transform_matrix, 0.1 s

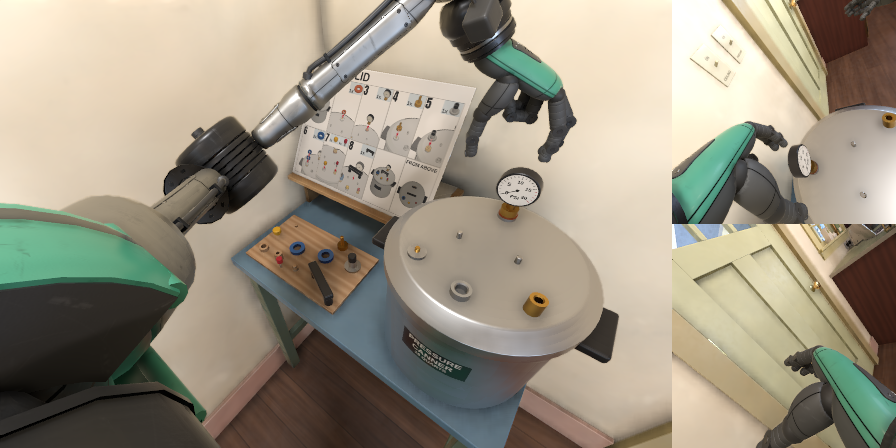R 365 -452 282, 96 22 -16, 23 -97 6, 96, tips 15 -12 123, 21 106 124, 4 106 125, -13 107 122, -28 104 102. L 550 103 382, 0 -1 -100, -45 89 0, 79, tips 15 -1 124, 24 -93 125, 7 -97 125, -10 -40 66, -21 -39 59. Base. Head 38 38. Camera 120 52 606, 55 48 -68, 61 -79 -7
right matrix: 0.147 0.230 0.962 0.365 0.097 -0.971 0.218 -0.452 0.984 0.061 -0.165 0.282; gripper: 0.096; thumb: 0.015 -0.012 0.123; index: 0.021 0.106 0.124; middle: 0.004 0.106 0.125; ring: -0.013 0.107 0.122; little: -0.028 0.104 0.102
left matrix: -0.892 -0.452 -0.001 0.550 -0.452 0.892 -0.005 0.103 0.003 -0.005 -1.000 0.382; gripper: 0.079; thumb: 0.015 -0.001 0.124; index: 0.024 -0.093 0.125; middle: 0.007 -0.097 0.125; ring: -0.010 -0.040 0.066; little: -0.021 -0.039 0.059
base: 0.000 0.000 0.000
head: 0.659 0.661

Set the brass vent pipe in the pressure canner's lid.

right matrix: 0.147 0.230 0.962 0.365 0.097 -0.971 0.217 -0.452 0.984 0.062 -0.165 0.282
left matrix: -0.808 -0.589 -0.005 0.537 -0.589 0.808 -0.010 0.141 0.010 -0.005 -1.000 0.372; gripper: 0.058; thumb: 0.015 -0.014 0.124; index: 0.024 -0.082 0.125; middle: 0.007 -0.085 0.125
